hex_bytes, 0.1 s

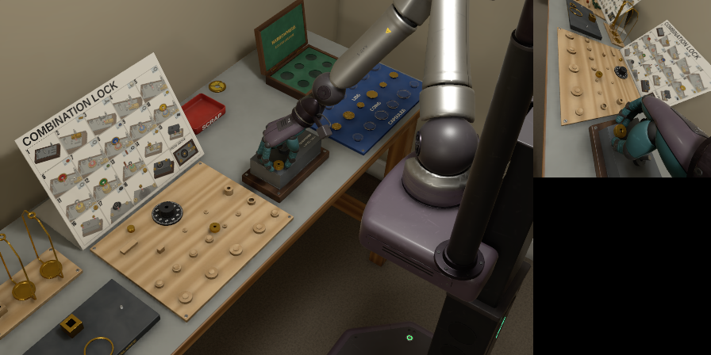R 36 1185 1208, 1 100 0, -99 0 -14, 27, tips 15 26 124, 24 67 125, 6 68 126, -10 41 62, -22 40 56. Base. Camera 1272, 0 71 70, 100 0 0

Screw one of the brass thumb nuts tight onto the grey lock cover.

7F97F87FD7FA7FE592B788008008008008008008008008008008008007FE7FD810800800800
